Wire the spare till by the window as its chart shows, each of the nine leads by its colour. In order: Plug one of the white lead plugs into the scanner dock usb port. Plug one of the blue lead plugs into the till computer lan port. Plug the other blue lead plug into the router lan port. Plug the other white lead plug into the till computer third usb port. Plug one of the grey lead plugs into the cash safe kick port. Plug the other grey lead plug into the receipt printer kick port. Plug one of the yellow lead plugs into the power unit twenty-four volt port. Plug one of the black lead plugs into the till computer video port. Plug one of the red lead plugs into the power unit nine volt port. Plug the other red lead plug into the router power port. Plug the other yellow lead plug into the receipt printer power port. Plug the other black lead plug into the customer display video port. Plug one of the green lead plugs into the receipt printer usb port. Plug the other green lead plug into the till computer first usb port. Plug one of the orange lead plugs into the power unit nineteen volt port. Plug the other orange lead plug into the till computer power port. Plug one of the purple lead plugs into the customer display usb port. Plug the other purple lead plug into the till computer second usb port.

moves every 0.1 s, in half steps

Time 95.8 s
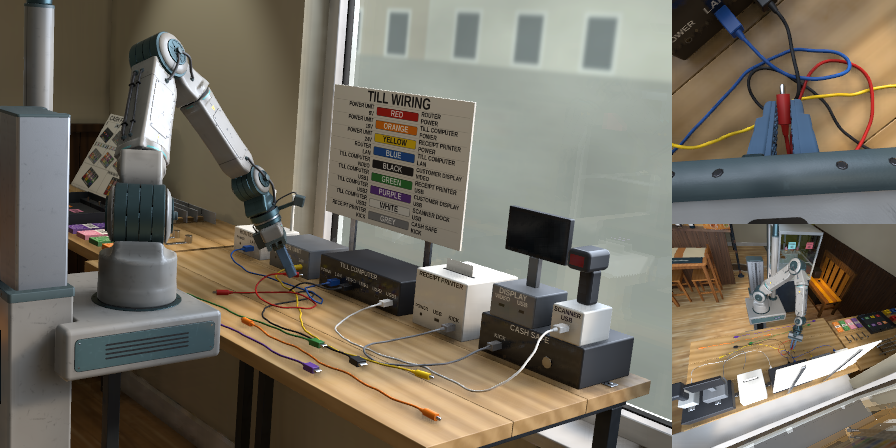C511 R483634767546589504510500400011e410517728

R446500613500470500500e485516515
R448500613502468500500e489518517
R448500613502468500500
R447500615500468500500
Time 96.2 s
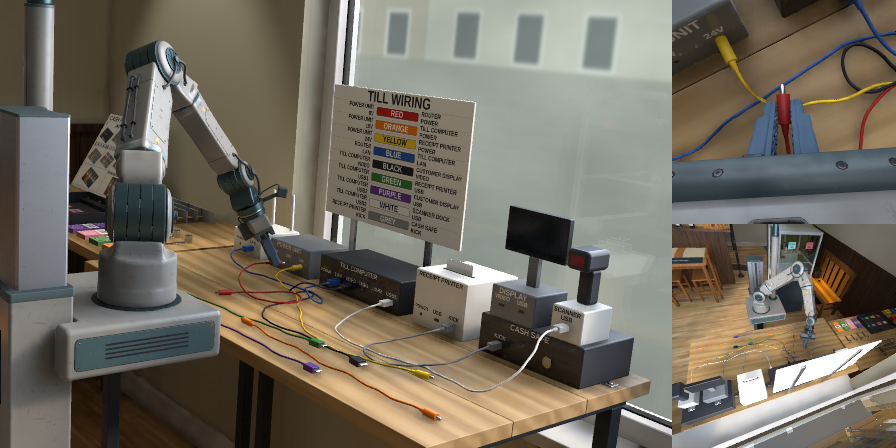C511 R471634791544589515533500405011e407522732

R447500615500468500500
R449500615500468500500
R452502611502468500500
R471514592502472502500
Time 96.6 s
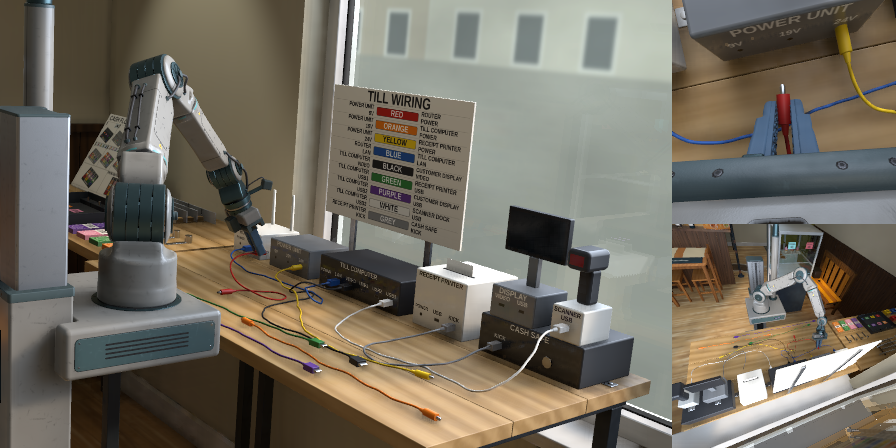C511 R460634816539589525554499416011e407528738

R490526567502476502500
R506530542502482500500
R513528521500490500500
R510516507500496500500
